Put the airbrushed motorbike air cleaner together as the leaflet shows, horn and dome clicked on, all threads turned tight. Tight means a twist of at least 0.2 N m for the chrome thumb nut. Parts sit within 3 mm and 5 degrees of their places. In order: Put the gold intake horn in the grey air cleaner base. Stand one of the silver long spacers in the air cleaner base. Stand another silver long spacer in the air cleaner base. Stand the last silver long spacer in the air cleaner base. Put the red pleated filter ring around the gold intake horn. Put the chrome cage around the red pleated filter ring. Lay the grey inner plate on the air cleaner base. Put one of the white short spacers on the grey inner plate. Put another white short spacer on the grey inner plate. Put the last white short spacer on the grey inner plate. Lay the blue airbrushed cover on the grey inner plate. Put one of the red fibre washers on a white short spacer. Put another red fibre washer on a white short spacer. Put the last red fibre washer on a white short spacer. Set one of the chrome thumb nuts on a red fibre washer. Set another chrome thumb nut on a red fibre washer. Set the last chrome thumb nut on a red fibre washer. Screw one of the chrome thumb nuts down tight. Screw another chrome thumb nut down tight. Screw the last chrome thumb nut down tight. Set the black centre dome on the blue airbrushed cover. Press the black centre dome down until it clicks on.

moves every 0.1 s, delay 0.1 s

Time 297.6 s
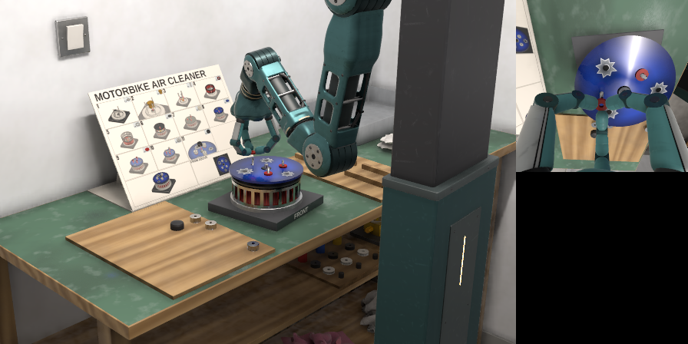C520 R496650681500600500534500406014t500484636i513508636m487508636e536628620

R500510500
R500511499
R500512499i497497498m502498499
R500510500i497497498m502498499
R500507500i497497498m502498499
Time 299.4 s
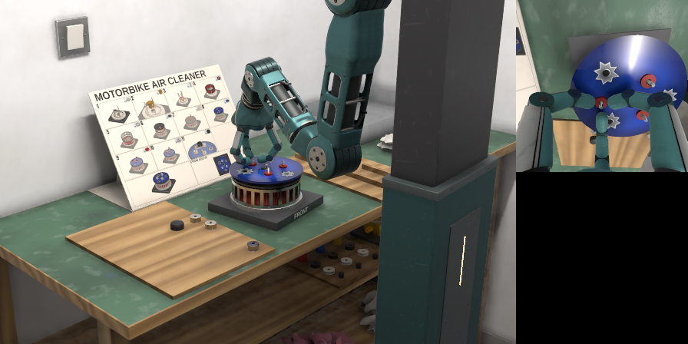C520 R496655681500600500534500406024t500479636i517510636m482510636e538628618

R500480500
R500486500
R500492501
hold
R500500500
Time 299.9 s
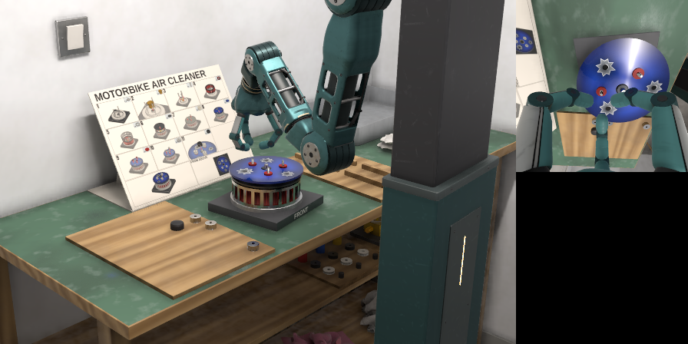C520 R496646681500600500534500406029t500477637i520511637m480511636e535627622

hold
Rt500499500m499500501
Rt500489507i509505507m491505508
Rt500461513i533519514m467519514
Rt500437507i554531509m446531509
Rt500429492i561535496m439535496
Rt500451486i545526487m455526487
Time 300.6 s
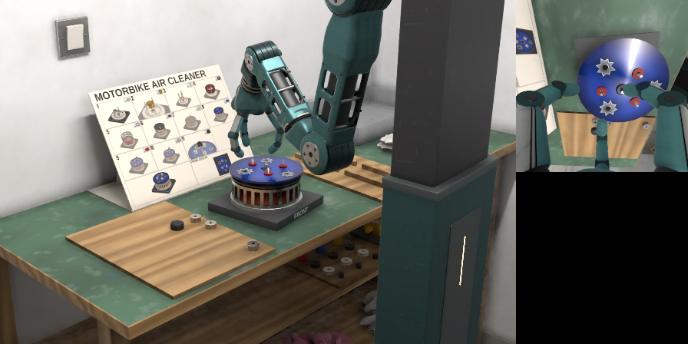C520 R496646681500600500534500406097t500441649i548528651m452528651e535627622

Ri526515487m474515487
hold
hold
R497499495t500505504i497498502m503498502
R493497488t500510509i491495506m509495506
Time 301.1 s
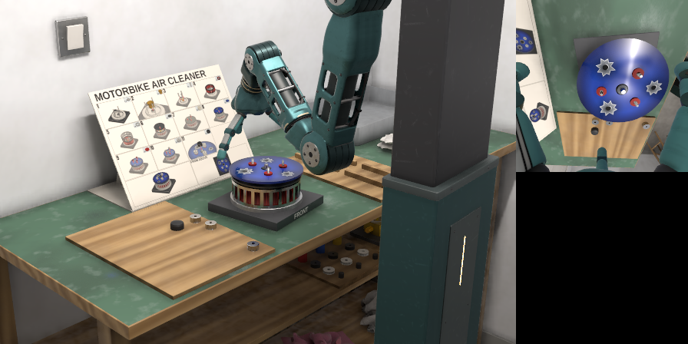C520 R496646681500600500534500406148t500392636i594555637m405555637e535627622

R486496478t500512510i489494508m511494508
R479495469t500511508i490494507m510494507
R472497461t500511507i491495507m508495506
R468501457t500509506i489494508m510494507
R469510456500501500500t500508505i490494506m510494506
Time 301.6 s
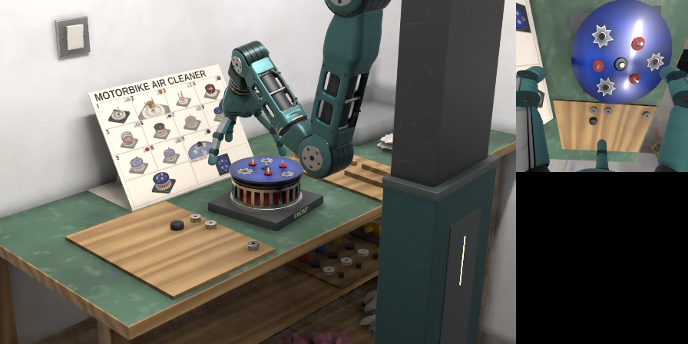C520 R488645669500600500534500406148t500407648i582547646m418548646e534628618

R472518457t500508503i488493504m510494505
R478528462t500508501i489494501m510494502
R484536468t500506500i490494500m509495501
R490540476499501501500t500505500i490494500m511494500
R494539482t500504500i489494500m510494500
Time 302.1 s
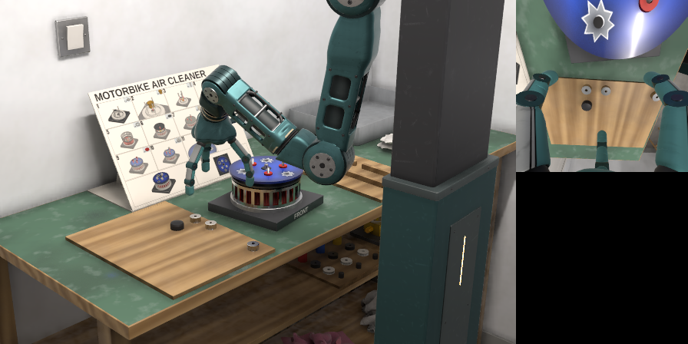C520 R475655648501600501533501406138t500421653i565538652m433539652e536628612

R497530489t500509500i489494500m510494500
R498519493t500509500i489494500m510494500
R499509497t500509500i489494500m510494500
Rt500508500i489494500m510494500
Rt500509500i489494500m510494500
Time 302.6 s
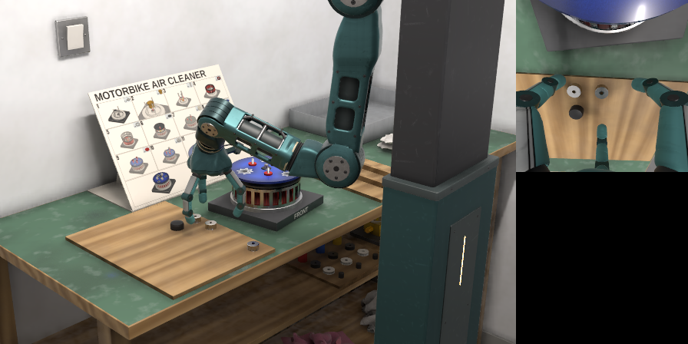C520 R473669643500600500532500405106t500432653i549528652m448530652e541629610

Rt500509500i489494500m510494500
Rt500510500i490494500m510494500
Rt500510500i490494500m510494500
Rt500510500i490494500m510494500
Rt500511500i490494500m510494500
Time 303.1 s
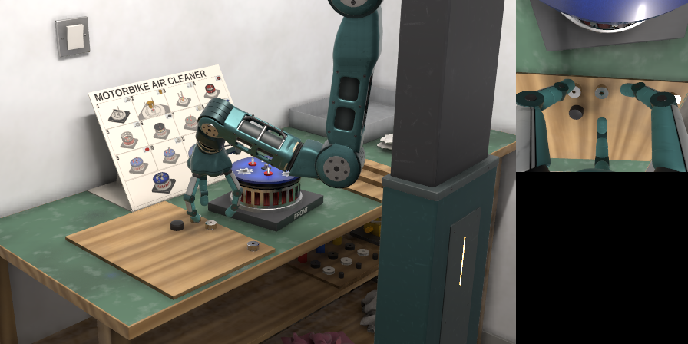C520 R473669643500600500532500405073t500447653i534520652m463521653e541629610

Rt500512500i496498500m510494500
Rt500512500i496498500m504497500
Rt500513500m505497500
Rt500507500i499499500m501499500
Rt500503498i494496498m507496498
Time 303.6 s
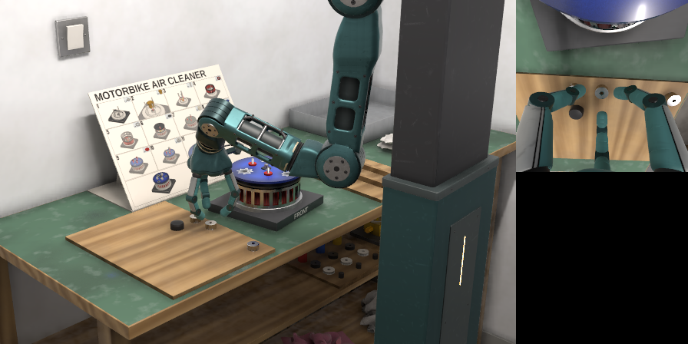C520 R473669643500600500532500405046t500465653i525514652m474515653e541629610

Rt500502500i499499500m501499500
Rt500503500i499499500m502499500
Rt500506499i497498499m504498499
R500504500t500501500i501501500m499501500
R499508500t500502500
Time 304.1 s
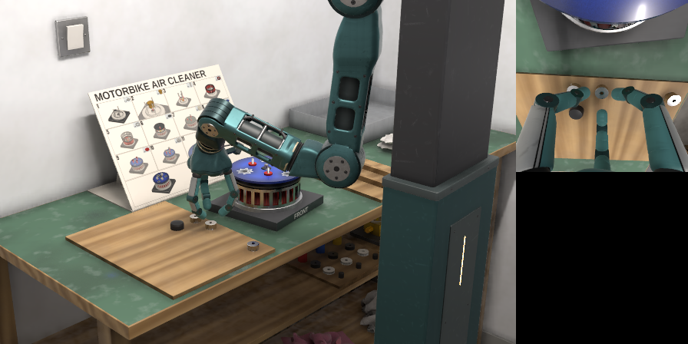C520 R473669643500600500532500405036t500471652i522513652m478513652e541629610

R500514500i503502501m497502501
R500517500
R500515500
R500510500
hold
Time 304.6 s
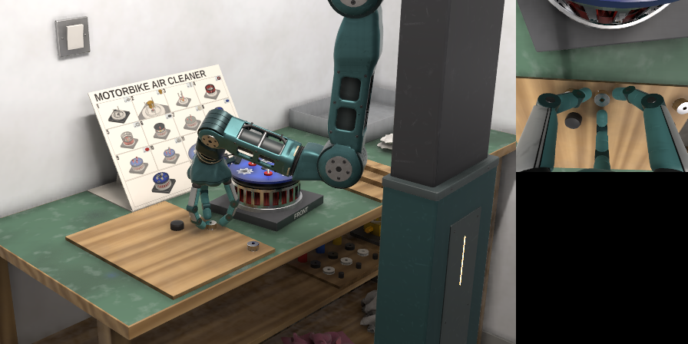C520 R473675643500600500532500405037t500473652i524514652m477513652e542629609

hold
Rt500501500i499500500m501499500
Rt500504500i496498500m504498500
Rt500504500
Rt500504500i496498500m504498500
Rt500504500i496498500m504498500
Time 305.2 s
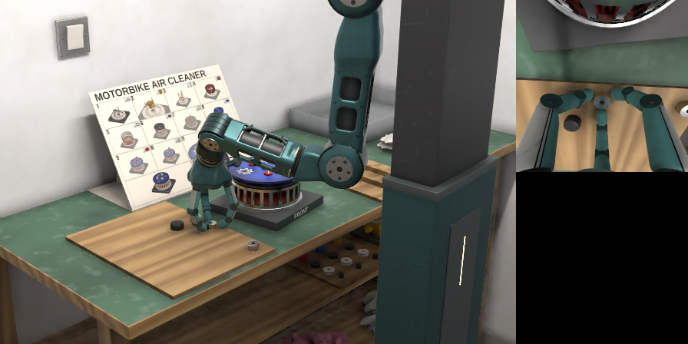C520 R473676643500600500532500405032t500476652i521512652m479512652e542629609

Rt500504500i496498500m504498500
Rt500504500i496498500m504498500
Rt500504500i496498500m504498500
Rt500499500i499500500m501500500
R500501500t500503499i496498498m505497498
R500501500t500506497i492495495m509495495
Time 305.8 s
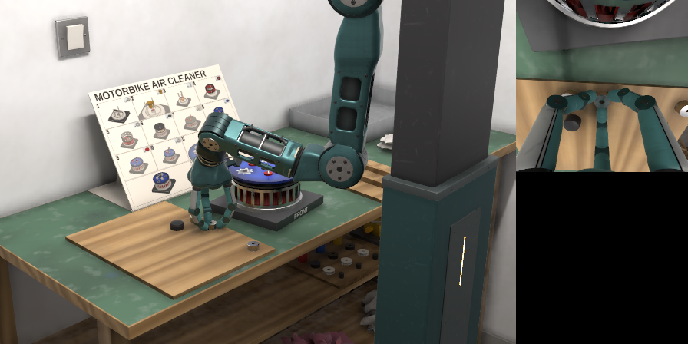C520 R473676643500600500532500405022t500481653i517510653m483510653e542629609

R500499500t500507497
R500496501
R501488503i493496497
R502479507
R504469513
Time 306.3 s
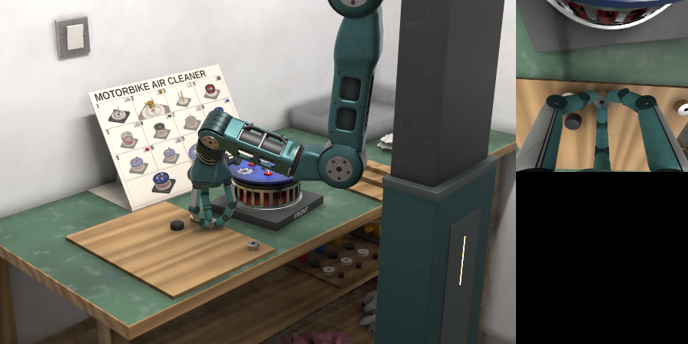C520 R473674643500600500532500405020t500481652i516509652m484509652e542629609

R506462519500500499500
R510458524
R513459528
R517463531
R521469533
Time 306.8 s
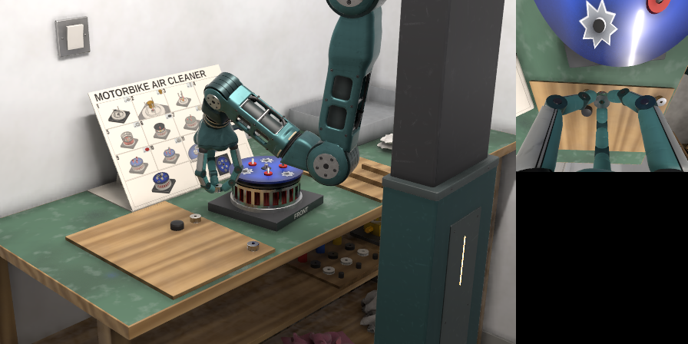C520 R477656653500600500532500405020t500481652i516509652m484509652e536628612

R526477536
R528484539
R527490538
R523494535m506496497
R517497527
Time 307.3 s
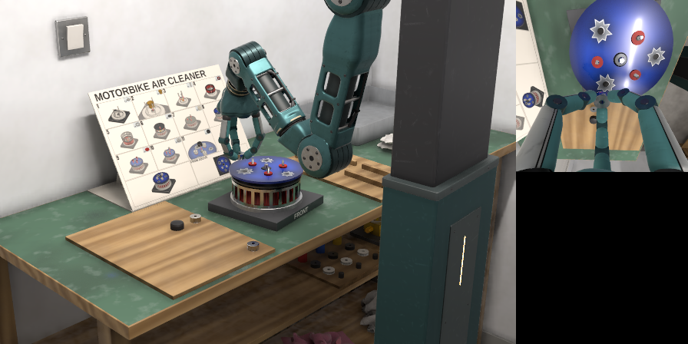C520 R490644672500600500532500405020t500481652i516509652m484509652e534627619

R511499518
R505499509
R502500503
hold
hold
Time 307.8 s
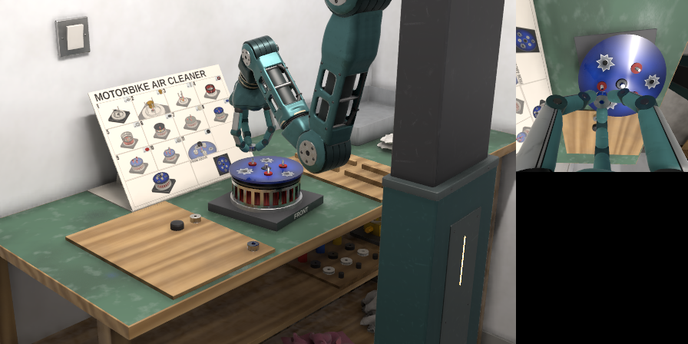C520 R495644680501600500532500405020t500482652i516509652m484509652e533627623

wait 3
R500502500
R501504501
R502506502i494495497m506495497
R503508503
R502509502
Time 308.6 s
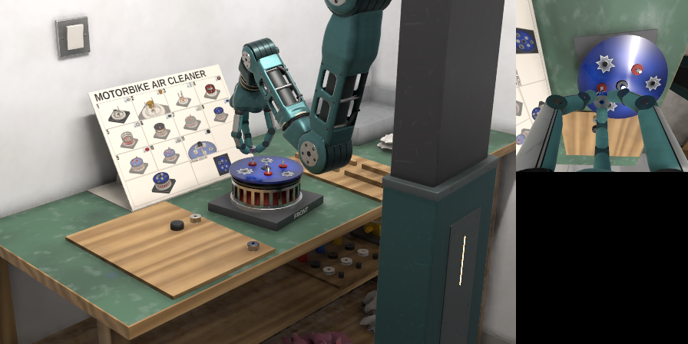C520 R496645680501600500532500405020t500482652i516509652m484509652e534627622

R501510501i494495497m506495497
R500510500i494495497m506495497
R500509500i494495497m506495497
R500507500i494495497m506495497
R500505500500502500500i494495497m506495497
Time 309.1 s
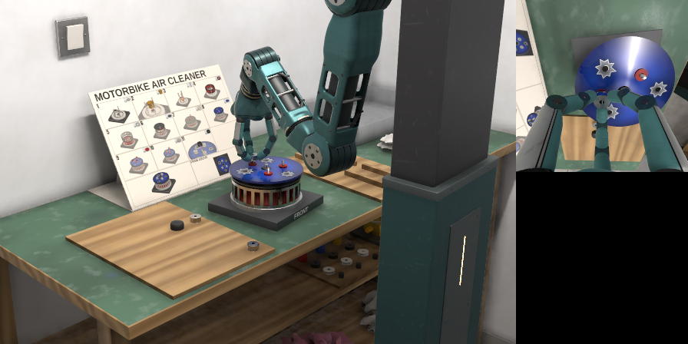C520 R496650681501600500532500405020t500482652i516509652m484509652e536628620

R500503500500515500500i494495497m506495497
R500501500500530500500i494495497m506495497
R500500499500539500500i494495497m506495497
R500500499500540500500i494495497m506495497
R500501500500540500500i494495497m506495497
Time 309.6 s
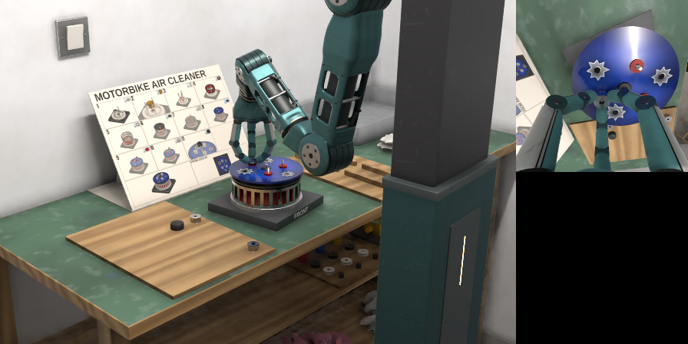C520 R496651681500600500498500400020t500481652i516509652m484509652e534627621

R500500500500538500500i495495497m506495497
R500500500500525500500i495495497m506495497
Ri495495497m506495497
R500500499500501499500i495495497m506495497
Ri494495497m506495497
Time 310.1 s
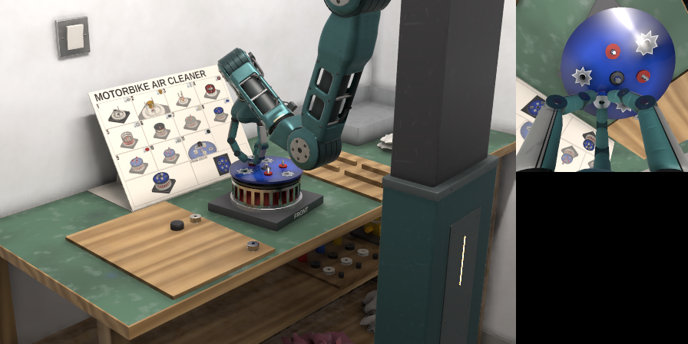C520 R496651681500600500450500414020t500482652i516509652m484509652e529626625

Ri495495497m506495497
Rt500505498i496496498m505496498
Rt500502499i499499499m502499499
R500499500t500499500i501500500m499500500
R500498500t500499500i501501500m499501500
R500497499t500498500i502501500m498501500
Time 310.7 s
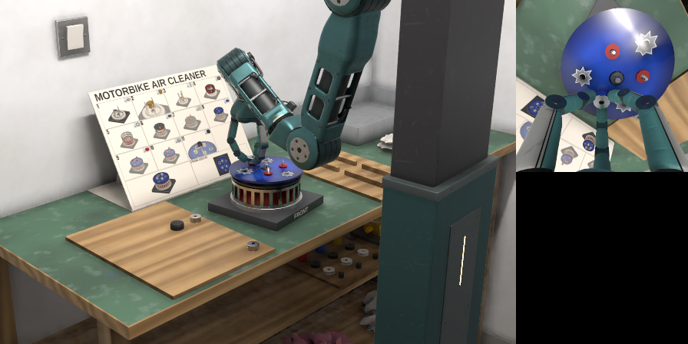C520 R496651681501600500450500413022t500480652i517510652m483510652e528626625

R500494499500499500500t500498500i502501500m498501500
R500491497500496500500t500494500i505503500m495503500
R499488492500493500500t500494500i505503500m495503500
R499487486500490500500
R497488479500486500500
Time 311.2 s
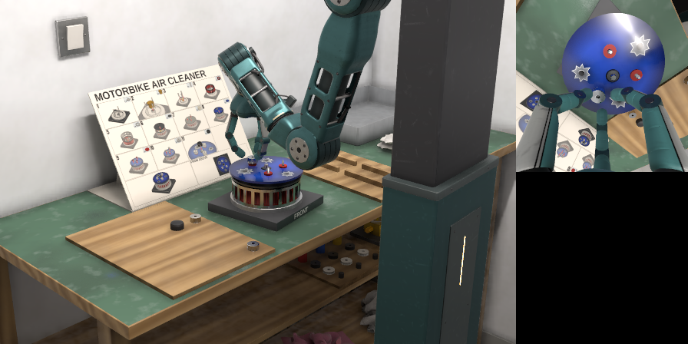C520 R496647679501600500456500410034t500473652i522512652m478513652e528625625

R496490473500483500500i501501501m499501500
R495495466500482500500
R495499461499482500500
R495504456499483500500
R495507452499484500500
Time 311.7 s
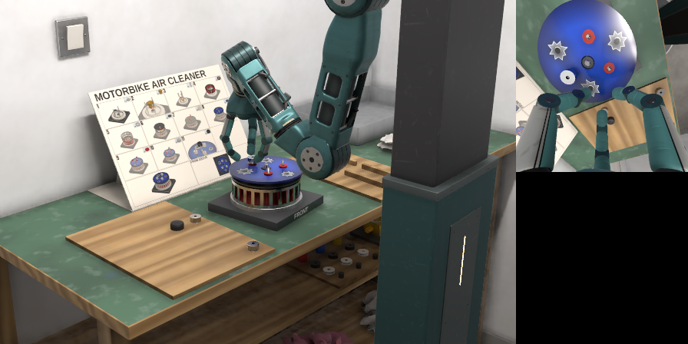C520 R494644662501600500484500401038t500472652i523514653m477513652e533627617

R497513451500487500500
R498518451499490501500
R500524453499493501500
R502527455499495500500
R505530457499497500500
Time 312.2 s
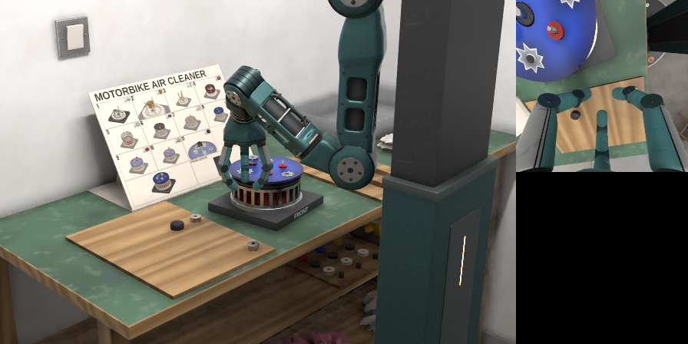C520 R493653638500600501504501400038t500472652i523514653m477513652e547629608

R507531458499497500500
R508529463
R507525469499498500500
R506519477
R504512485
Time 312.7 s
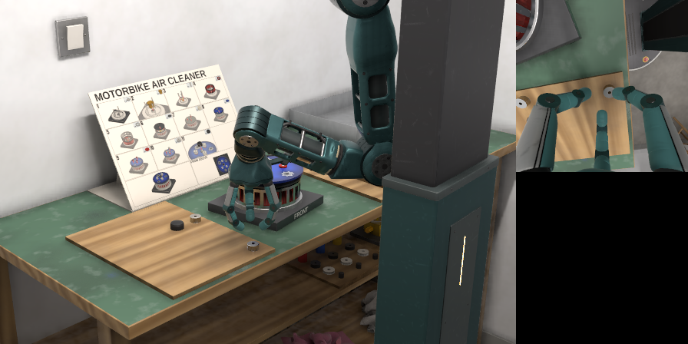C520 R496667619501600501509501400038t500472652i523514653m477513652e559628610

R502506493
hold
hold
hold
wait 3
R500504500
